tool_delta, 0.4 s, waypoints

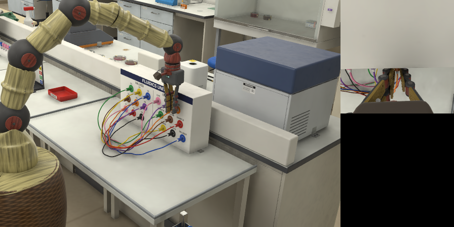R 39 695 1672, 4 100 3, 69 -1 -72, 12. Base. Camera 889, 2 39 92, 100 -4 0

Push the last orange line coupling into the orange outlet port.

R510500500500501500488 B500500500
